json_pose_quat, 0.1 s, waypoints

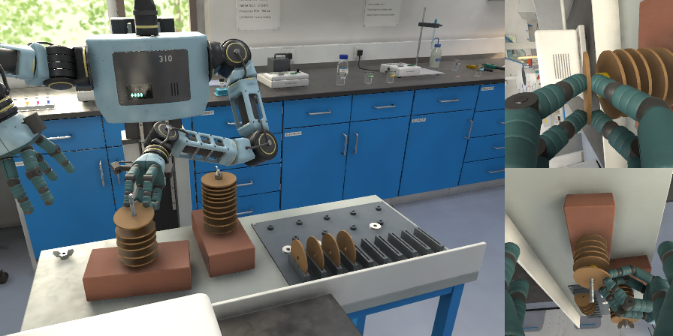R 524 -232 222, 6 37 -93, -99 17 0, 112, tips 19 -66 131, 19 66 131, -19 66 131, -19 -66 131. L 511 -85 152, 90 -33 -28, -26 9 -96, 0, tips 18 8 131, 19 -8 131, -19 -8 131, -19 8 131. Base. Camera 1255 -88 534, -87 28 -39, 31 95 0
{"right": {"position": [0.524, -0.232, 0.222], "rotation": [0.148, -0.632, 0.750, 0.124], "gripper": 0.112, "thumb": [0.019, -0.066, 0.131], "index": [0.019, 0.066, 0.131], "middle": [-0.019, 0.066, 0.131], "ring": [-0.019, -0.066, 0.131]}, "left": {"position": [0.511, -0.085, 0.152], "rotation": [0.344, -0.460, 0.655, -0.492], "gripper": 0.000, "thumb": [0.018, 0.008, 0.131], "index": [0.019, -0.008, 0.131], "middle": [-0.019, -0.008, 0.131], "ring": [-0.019, 0.008, 0.131]}, "base": [0.000, 0.000, 0.000]}

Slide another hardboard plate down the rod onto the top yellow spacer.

{"right": {"position": [0.522, -0.232, 0.224], "rotation": [0.145, -0.627, 0.755, 0.122]}, "left": {"position": [0.483, -0.071, 0.185], "rotation": [0.346, -0.457, 0.652, -0.495], "gripper": 0.007, "thumb": [0.018, 0.012, 0.131], "index": [0.019, -0.013, 0.131], "middle": [-0.019, -0.013, 0.131], "ring": [-0.019, 0.012, 0.131]}, "base": [0.000, -0.001, 0.000]}
